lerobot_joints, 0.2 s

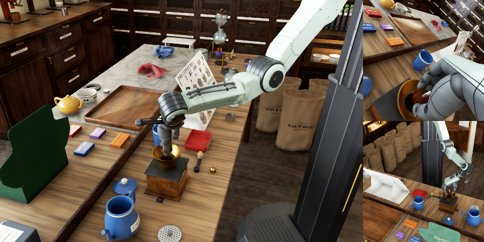R joints -17 39 54 -35 -107 110, 679 57 183, 0 0 -100, -15 -99 0, 32, tips 20 29 148, 31 80 150, 8 81 150, -13 48 76. Torso joints 837. Base. Camera 821 919 817, -19 -83 -52, -97 22 0
{"j1.pos": -16.9, "j2.pos": 38.5, "j3.pos": 53.5, "j4.pos": -34.6, "j5.pos": -106.8, "j6.pos": 109.7, "grip.pos": 28, "thumb_x.pos": 19.6, "thumb_y.pos": 29.5, "thumb_z.pos": 148.1, "index_x.pos": 30.8, "index_y.pos": 79.6, "index_z.pos": 149.9, "middle_x.pos": 8.0, "middle_y.pos": 81.1, "middle_z.pos": 149.6, "ring_x.pos": -13.3, "ring_y.pos": 48.4, "ring_z.pos": 76.3, "t1.pos": 837.0, "forward.pos": 0.0, "left.pos": 0.0, "turn_left.pos": 0.0}

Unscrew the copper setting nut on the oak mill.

{"j1.pos": -17.4, "j2.pos": 33.9, "j3.pos": 62.1, "j4.pos": -36.8, "j5.pos": -103.8, "j6.pos": 98.4, "grip.pos": 14, "thumb_x.pos": 20.6, "thumb_y.pos": 43.5, "thumb_z.pos": 145.1, "index_x.pos": 29.8, "index_y.pos": 71.6, "index_z.pos": 147.9, "middle_x.pos": 8.0, "middle_y.pos": 73.1, "middle_z.pos": 147.6, "ring_x.pos": -13.3, "ring_y.pos": 48.4, "ring_z.pos": 73.3, "t1.pos": 836.9, "forward.pos": -0.2, "left.pos": 0.0, "turn_left.pos": 0.0}
